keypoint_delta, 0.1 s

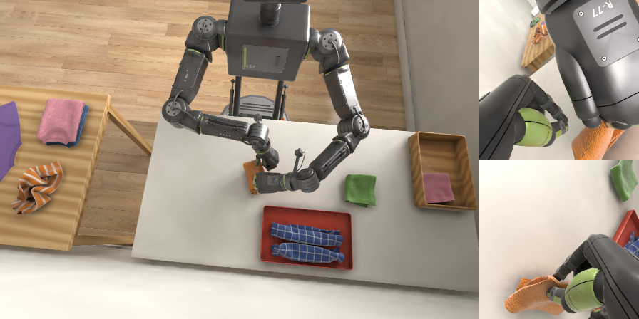R 87 1034 296, -37 90 -24, 93 36 -6, 0, tips 14 34 125, 16 54 126, 7 45 63, -10 41 57, -22 42 51. L 76 1010 214, -25 97 2, 96 26 -7, 0, tips 14 -45 124, 17 -53 125, 7 -45 63, -10 -43 56, -22 -42 51. Base. Camera 1125, 0 96 29, 100 0 0

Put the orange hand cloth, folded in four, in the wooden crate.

R478490501519510504511504505t502524491i505476489m500500500r500502499l501499500 L483501501508502497508503497t503482492i503519491m500500501r500500501l500500500 B500500500
